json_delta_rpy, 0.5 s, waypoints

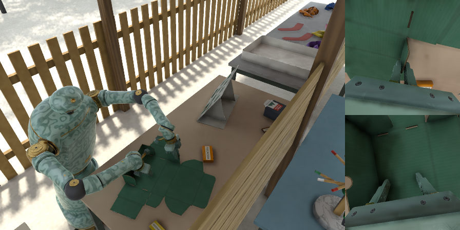R 581 -22 17, 0 38 -92, 100 0 0, 70. L 727 117 57, 27 -1 -96, 2 100 0, 10. Base. Camera 1064 -775 1178, -28 71 -65, 94 35 -3

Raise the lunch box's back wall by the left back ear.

{"right": {"position": {"x": -1.4, "y": 2.8, "z": -16.4}, "rotation": {"roll": -0.2, "pitch": 0.4, "yaw": 0.4}}, "left": {"position": {"x": 2.2, "y": 0.5, "z": -2.0}, "rotation": {"roll": 0.0, "pitch": 0.3, "yaw": -0.1}, "grip": 0.02}}
